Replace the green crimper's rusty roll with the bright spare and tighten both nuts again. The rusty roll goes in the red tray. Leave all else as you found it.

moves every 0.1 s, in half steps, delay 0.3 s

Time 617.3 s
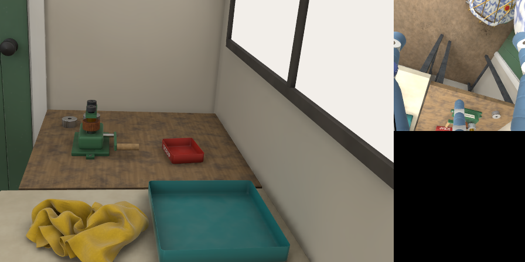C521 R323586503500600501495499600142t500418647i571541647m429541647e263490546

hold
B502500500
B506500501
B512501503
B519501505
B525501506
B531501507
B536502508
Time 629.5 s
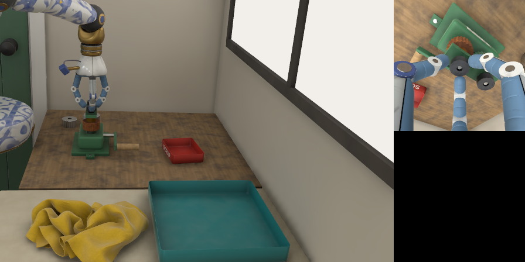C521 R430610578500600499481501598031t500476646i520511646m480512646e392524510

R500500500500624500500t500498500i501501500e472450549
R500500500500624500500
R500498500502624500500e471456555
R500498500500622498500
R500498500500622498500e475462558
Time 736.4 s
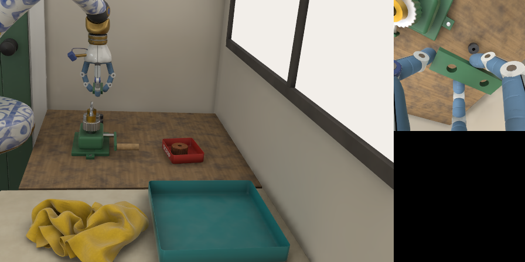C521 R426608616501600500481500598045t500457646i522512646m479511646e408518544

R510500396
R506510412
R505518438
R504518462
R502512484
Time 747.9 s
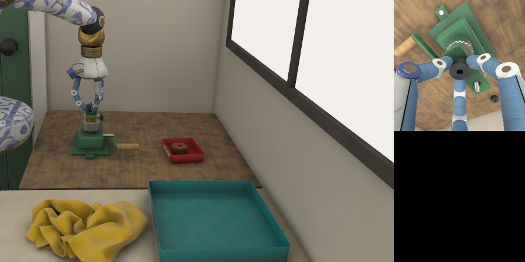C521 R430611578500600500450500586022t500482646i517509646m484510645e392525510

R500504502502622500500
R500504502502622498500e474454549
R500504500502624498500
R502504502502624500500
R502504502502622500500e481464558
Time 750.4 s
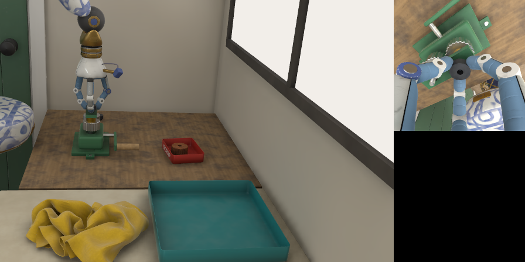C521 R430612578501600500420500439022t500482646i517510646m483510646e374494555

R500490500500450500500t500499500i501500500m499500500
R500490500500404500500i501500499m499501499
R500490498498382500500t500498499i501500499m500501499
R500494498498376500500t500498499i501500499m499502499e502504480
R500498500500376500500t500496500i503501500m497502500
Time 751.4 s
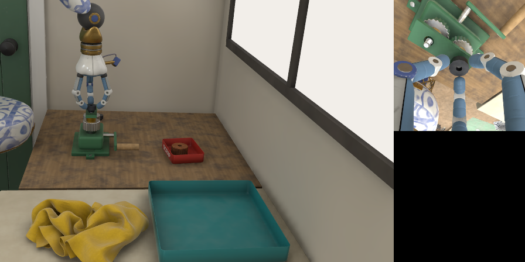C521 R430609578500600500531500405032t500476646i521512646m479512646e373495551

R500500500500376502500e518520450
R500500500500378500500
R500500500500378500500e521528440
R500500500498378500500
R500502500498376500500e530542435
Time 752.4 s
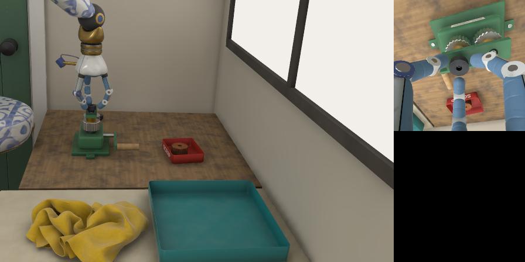C521 R430609578500600500545500589035t500474646i522513646m478513646e383508524

R500504498500376500500
R500506500500378500500t500502500i498499500m502499500e528558463
R500508500498376500500t500504500i496498500m504498500
R500508500498384500500e527556475
R498506502498426500500t500504500i496498500m504498500
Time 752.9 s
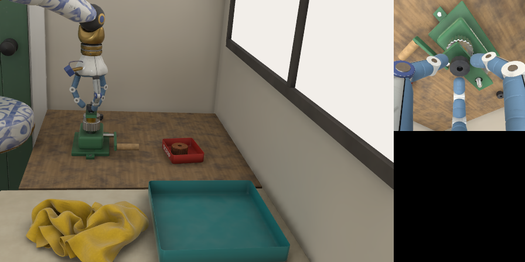C521 R430610578500600500439500580035t500474646i522513646m478513646e390521512

R500502502500472500500t500504500i496498500m504498500
Ri499499500
R500500500500508500500t500499500m501500500
R498500500500550500500t500505498i492495497m507496497
R498500500500596500500t500509496i487492494m512493494
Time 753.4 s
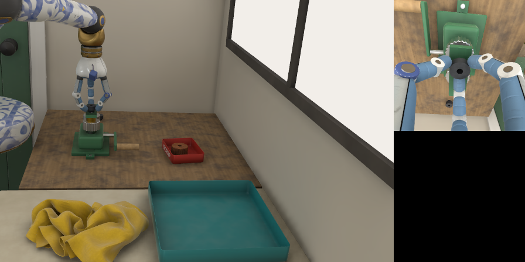C521 R430611578500600500403500525026t500479646i518511647m483510647e395532506

R500500500500620500500t500510496i486493493m512492493e477448525
R502500500502622500500t500511495i485494492m514491492
R502498500502624500500t500512494i483494491m515490491
R500498500500624500500t500512494i482494491m515489491e473446541
R500498500500624500500
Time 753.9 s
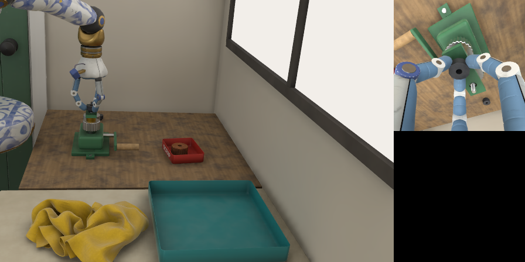C521 R430611578500600500431500573023t500480646i518508646m484510646e392525510

R502498500502626500500
R502498500500626498500e474452551
R502498500500624500500
R502498500502622500500
R502498500502624498500
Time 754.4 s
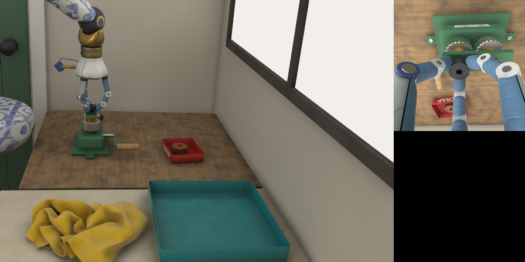C521 R430611578500600500546500589022t500481646i517508646m484510646e385511522

R500498500500624498500e477466558
R500498500500624500500
R500498500502624500500
R500496500502624500500i482495492m516489491
R500496500502624500500e485488539
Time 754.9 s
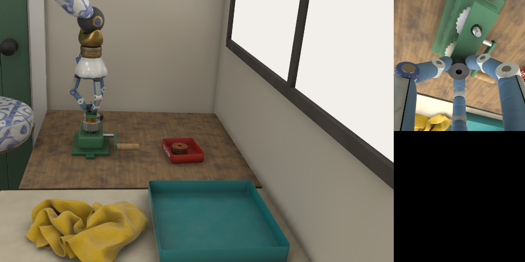C521 R430611578500600500600500497022t500481646i517508646m484509646e379500537

R500498500500624500500
R500498500500624500500
R500498500500624498500e489492527
R500498500500624498500
R500498500502624500500
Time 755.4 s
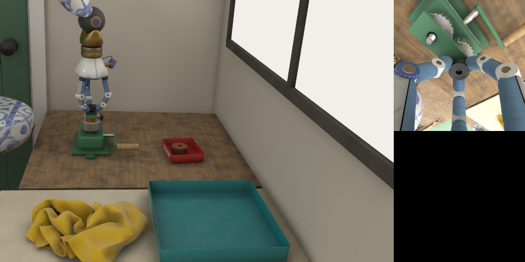C521 R430612578500600500541500409022t500481646i516509646m483509646e376496548

R500498500502624500500
R500496500500616500500
R500496502500574500500
R500498502500530500500
hold
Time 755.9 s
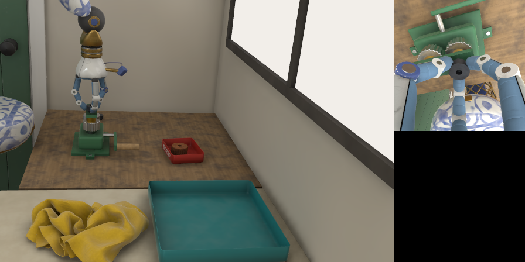C521 R430612578500600500436500423022t500481645i516510646m483509646e374495555

Rt500511495i483493491m517489490
Rt500509496i487495493m513491492
R500494502t500503499i495498498m505497498
R500492502500490498500t500499500i501500500m499500500
R500492502500448498500t500499500i501501500m499500500e495500489
R500492500500404500500t500498500i501501500m499500500e498500482
R500494498498380502500t500498500i501500500m498501500e502502482
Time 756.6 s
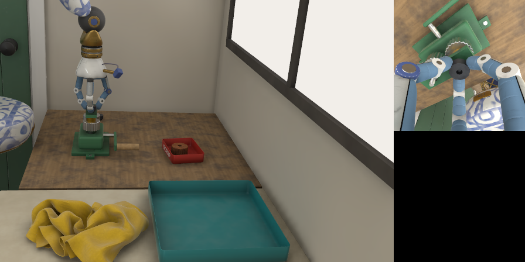C521 R430611578500600500420500440023t500481646i517510646m483510646e373494557

R500496500498376500500t500497500i502501500m497502500
R500498500500376500500m498502499
R500498500500376500500i503502500e507504475
R500500500500376500500t500498501
R500500498498376500500m499501500
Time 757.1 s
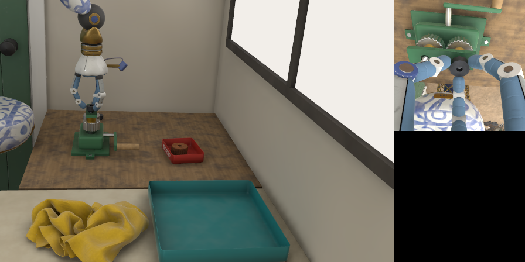C521 R430610578500600500487500401030t500478646i519512647m479511647e373494553

R500500500498376500500i501500500e512512463
R500500500498376502500t500499500
R500500498500376502500e516520450
R500500500500376500500
R500500500500378500500e521526442
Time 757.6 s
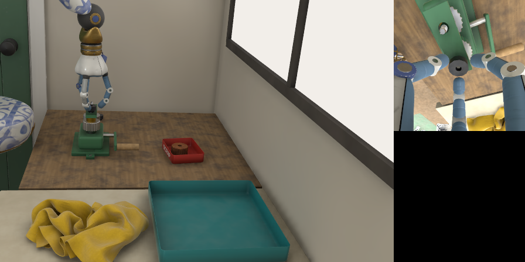C521 R430610578501600500577499436035t500475647i522513647m478512646e375496546

R498500500498376500500
R500500500498376500500e528538437
R500500500498376500500
R500500500500378500500
R500500500500376502500e531552443
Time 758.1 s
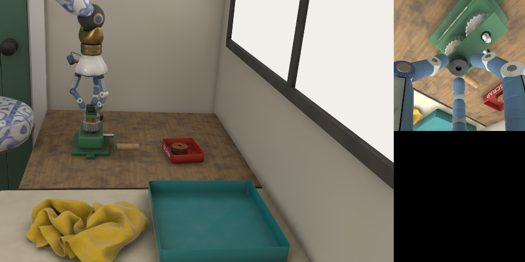C521 R430610578500600500586500552036t500474647i522513647m477513646e379502532

R500500500498376500500
R500502500498378500500e530556453
R500504500498378500500
R500506500498376500500t500503500i497498499m502499500
R500508500500376500500t500505500i495497499m504498500e530558467
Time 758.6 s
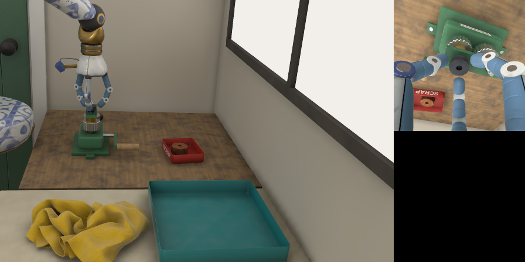C521 R430609578500600500502500600036t500474647i522513647m477513646e387514517

R498508502500384500500t500505500i495497500e530558471
R500506502500426500500t500505500i496498500m504498500e518536484
R500502500498470500500t500505500i501500500m504498500
Rt500500499
R500500500500508500500t500502499i498498499m501500500
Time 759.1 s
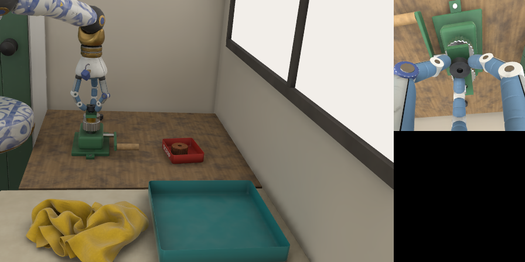C521 R430611578500600501407500537028t500479647i519511647m480511646e394529507

R498500500500550500500t500507497i490494496m507496496
R498500500500596500500t500512495i485492493m512493493e482460520
R500500500500620500500m513492493
R500498500502624500500t500513495i485492493m513491493
R500498502502624500500t500514494i483491492m515490492e475446537
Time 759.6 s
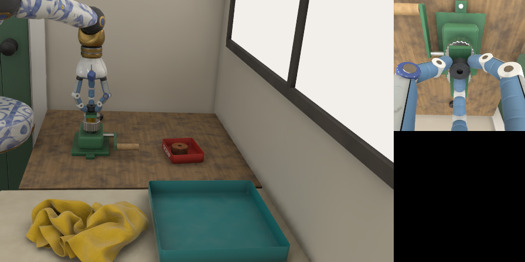C521 R430611578500600500407500538025t500481646i519510646m483511646e394529508

R500498500502624500500i482491491m515489491
R500498500500624500500t500514493
R500498502500624500500e474450551
R502498502500624500500
R502498500502624498500
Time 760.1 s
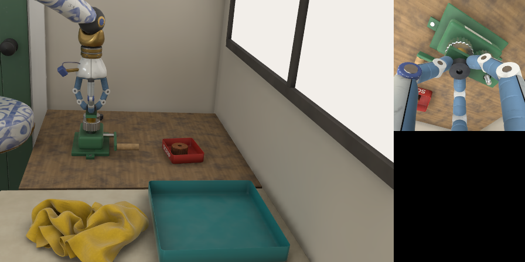C521 R430612578500600500492500600022t500482646i517510646m484510646e388515517

R502498500500624498500e473460555
R500498500502624498500
R502498500502624500500
R502498500500622500500e482476552
R502498500500622500500
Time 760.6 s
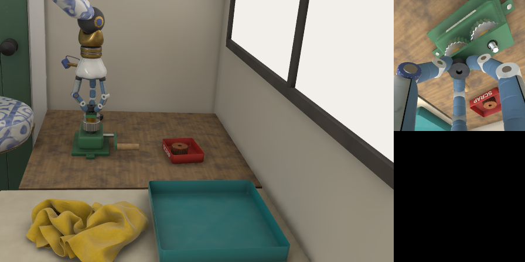C521 R430612578500600500586500551022t500481646i517510646m483510646e381503532

R500498500502624498500
R500498500500624498500e485486539
R500498500500624500500i484491491m515489491
R500498500502624500500
R500496500502624500500
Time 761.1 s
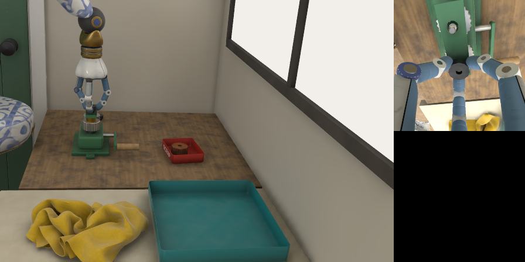C521 R430612578500600500583500445022t500481646i516510646m483509646e376497545

R500498500500624500500
R500498500500622500500e494496517
R500496500500624500500
R500498500500618500500
R500498502500574500500
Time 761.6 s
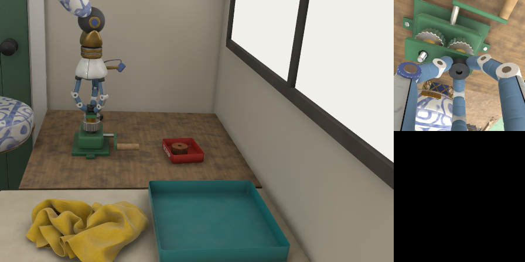C521 R430612578500600500486500401022t500482646i516510646m483509646e374495553

R500496502500528500500
R500496500500504500500
hold
Rt500511496i487492494m512491494
R500494502t500504498i496497498m504497498
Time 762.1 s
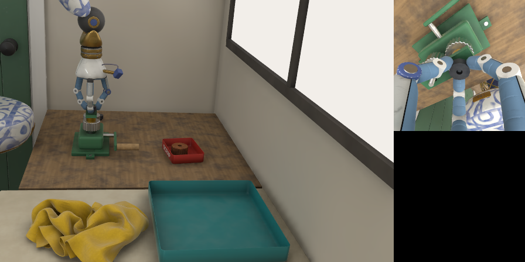C521 R430612578500600500420500440022t500482646i517510646m483509646e373494556

R500492502500492500500t500499500i501500500m499500500
R500492500500450500500t500499500i501501500m499500500
R500492500500404500500t500498499i501501499m499501499
R500494500498380500500t500498499i501501499m498501499e500502482
R500496500498376500500t500496500i503502500m497502500
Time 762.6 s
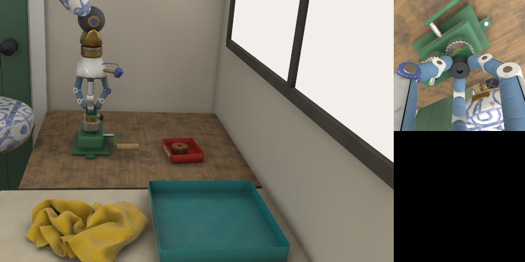C521 R430611578500600500424500435026t500480647i519511647m481510646e373494557

R500498498500376500500m497502500
R500500500500376500500i502501500e507504475
R500500500500376500500t500498500m500501500
R500500498498376500500i501500500
R500500500498376500500e510510465
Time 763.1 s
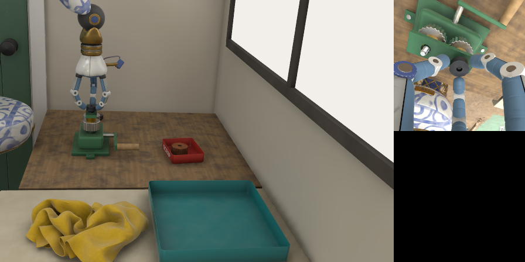C521 R430610578500600500520500402033t500476646i521513646m478512646e373495553

R498500500498376502500i501500500
R500500498500376502500
R500500500500376500500m499500500e516520450
R500500500500378500500
R500500500498378500500
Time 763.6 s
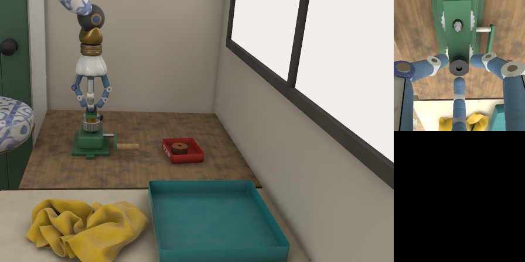C521 R430610578500600500597500476035t500474646i522513646m478513646e375497544

R500500500498376500500e525536439
R500500500498376502500
R500500498500376502500
R500500500500378500500e529548443
R500500502500378500500
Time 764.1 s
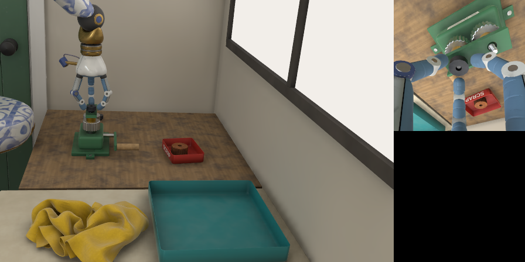C521 R430610578501600500564500577036t500474646i522513646m477513646e380503530

R500502500498376500500
R500504500498376500500e529558457
R498506500498376500500t500502500i498499500m501500500
R500508500500378500500t500504500i496498500m503499500
R500508502500386500500t500504500e528554471
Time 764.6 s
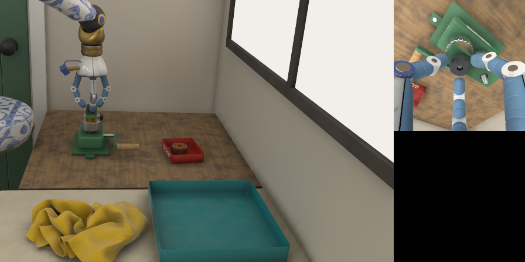C521 R430610578500600500458500591036t500474646i522513646m477513646e388516516

R498504500500426500500t500504500i496498500m503498500e518536482
R498502500498470500500t500504500i496497500m503498500
Rt500504500i496497500
R500500500500510500500t500499500i501500500m503498501
R500500500502550500500t500499500m503498501
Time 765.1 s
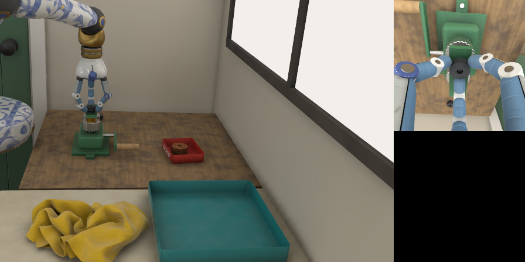C521 R430611578500600500403500525027t500479646i518511647m480511646e394530507

R500500500500596500500t500504498i494496497m503498498e483460522
R500500500500620500500t500510496i488493494m509494494
R500500500500624500500t500515494i482490491m514491491
R500498500502624500500t500515493i481490490m515491491e473446539
R500498502502624500500
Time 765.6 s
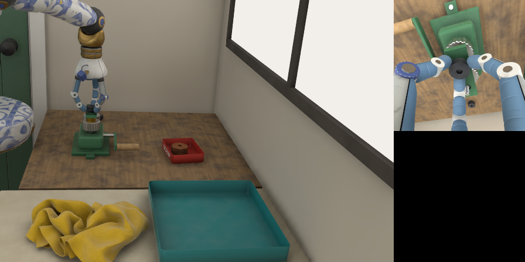C521 R430612578500600500424500565025t500480647i518510646m483510646e393525510

R500498500502624500500m515492492e472450547
R500498502500624500500
R500498502500624500500e473456555
R502496502500622498500
R502496500502622498500
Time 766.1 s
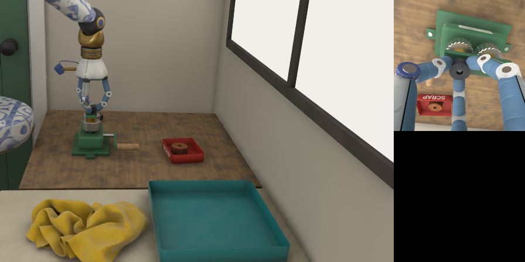C521 R430612578500600500525500597022t500481646i516510646m483509645e386511521

R502498500502624500500e478468554
R502498500502624500500
R502496500500624500500i483489490m515494492e482476550
R502496502500624500500
R502498500500624500500
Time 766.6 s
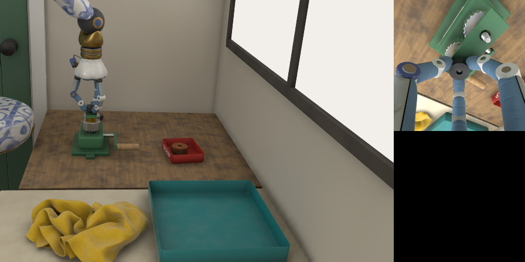C521 R430612578500600500598500520022t500481646i516510646m483509645e380501536

R502496500500624498500e486488537
R502496500500624498500
R502498500502624500500
R502498500502624500500
R500496500500624500500
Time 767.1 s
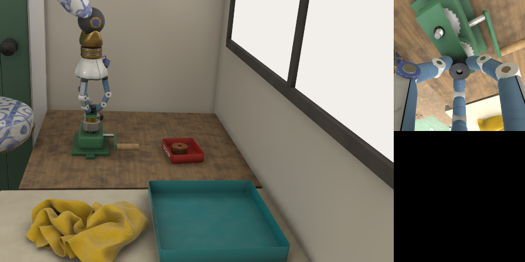C521 R430612578500600500560500420022t500481646i516509646m483510646e376496548

R500496500500624500500e494496517
R500498500500624500500
R500498500500616500500i482489490m515491493
R500496500500574500500
R500496500500530500500
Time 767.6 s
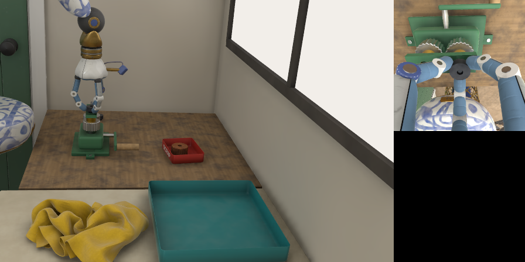C521 R430612578500600500454500411022t500481646i516509646m483510646e374495555

hold
Rt500512495i484490491m512493494
Rt500510496i486492493m509495496
hold
Rt500505498i493496497m505497498
R500494500t500500499i500499500m501500500
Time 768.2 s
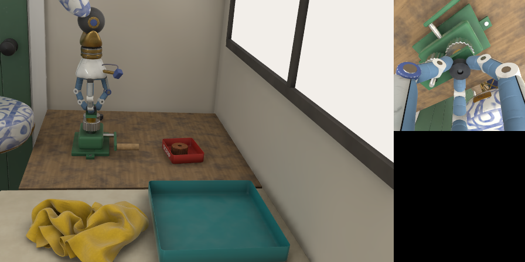C521 R430612578500600500420500439023t500481646i517510646m483510646e374494557

R500492500500474500500t500499500i501500500m499500500
R500492500500426500500t500499499i501500499m499500499
R500494498500392500500t500498500i501501499m499501499e500500484
R500494498498378500500t500497500i502501499m499502499
R500496500498376500500t500496501i504502500m497503500
R498498502500374500500t500496500m497501500e505504478
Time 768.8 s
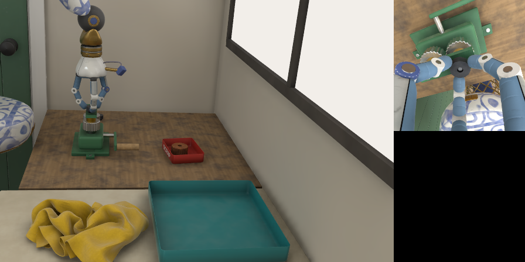C521 R430611578500600500445500416027t500480646i519511647m481511647e373494556

R500500500500376502500
R500500498498376502500i501500500
R500500500498376500500e510508469
R500500500500376500500
R500500498500378500500
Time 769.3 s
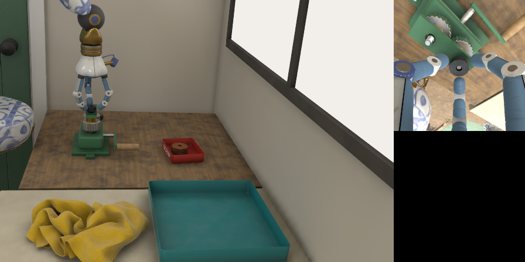C521 R430610578500600500551500414036t500475646i522513647m478513646e374495551

R500500500500376500500e513516455
R500500502498378500500
R500500500498378502500e521526444
R500500500498376502500
R500500498500378500500
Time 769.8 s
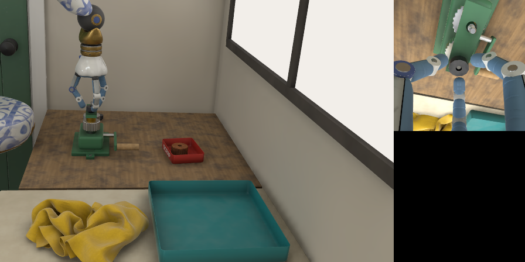C521 R430610578501600500600499508036t500474646i523513647m478513646e376497542

R500500500500378500500e526540437
R500500500498376500500
R500502500498376500500
R498502500498378502500e530552447
R498502500500376502500
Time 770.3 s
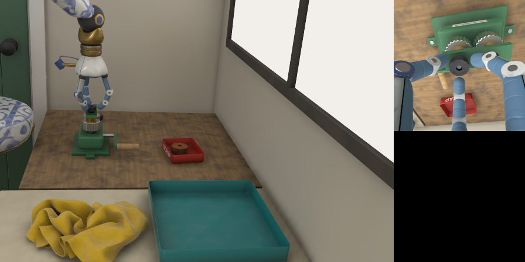C521 R430610578500600500536500593036t500474646i523513647m478513646e382506527

R500504500500378500500
R500506500500378500500t500504500i496498500m504498500e531556461
R500508502498378500500
R500508500498404500500t500504500i496498500
R500504500500450500500t500504500i495498500m504498500
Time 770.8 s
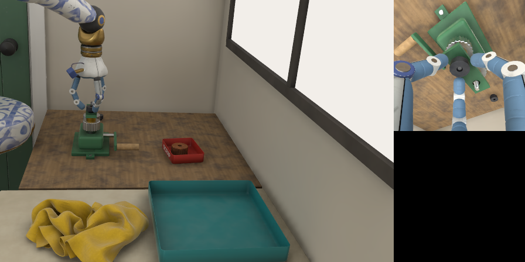C521 R430611578500600500432500573036t500474646i523513647m478513646e389519513

Rt500504501i495497500
Rt500499500i500500499m504498500
R500500502500528500500t500502498i495497497m504498498e495492505
R500500500500576500500t500508496i488493494m510494495
R500500500500610500500t500510496i486492493m511493494e480452530
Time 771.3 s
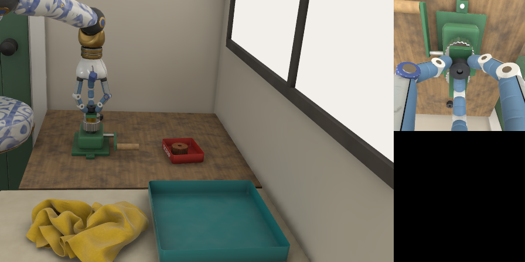C521 R430612578500600500404500526025t500480647i518511647m482510647e394528508

R500500500500622500500i485493493m511492494
R500498500500624500500t500510495i484493492m513491492e475446539
R500498500500624500500t500512495i482493491m514490492
R500498500500624500500i481492490m515490491
R500498500500624500500e474452551
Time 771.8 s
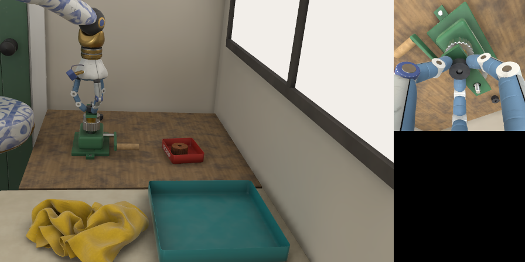C521 R430612578500600500441500581023t500481646i518509646m484510646e390519514

R502498500502622498500i482492491
R502498500502624498500
R500498500502624500500e477464558
R502498500502622500500
R502498500500624500500e482474552
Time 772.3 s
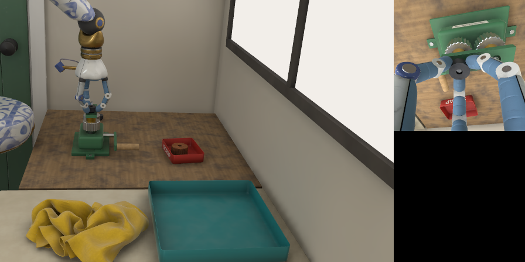C521 R430612578500600500557500582022t500481646i517509646m484509646e383507527

R500498500500624500500t500513494i482494491m515490491
R500498500502624500500
R500498500500622498500
R500498500500624500500e488488537
R500498500500624500500
